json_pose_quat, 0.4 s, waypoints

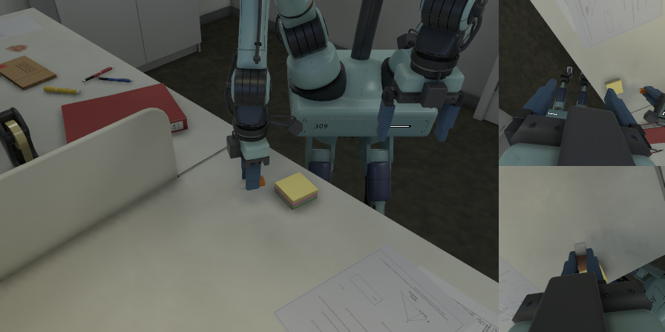R 307 -306 838, 0 0 -100, -96 -28 0, 20. L 363 -20 1003, 0 0 -100, 0 -100 0, 94. Camera 975 -306 1441, -76 0 -65, 0 100 0
{"right": {"position": [0.307, -0.306, 0.838], "rotation": [0.001, 0.799, -0.602, 0.001], "gripper": 0.020}, "left": {"position": [0.363, -0.020, 1.003], "rotation": [0.000, -1.000, 0.000, 0.000], "gripper": 0.094}}

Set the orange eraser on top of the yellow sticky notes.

{"right": {"position": [0.267, -0.213, 0.830], "rotation": [0.000, 0.822, -0.569, 0.002], "gripper": 0.014}}
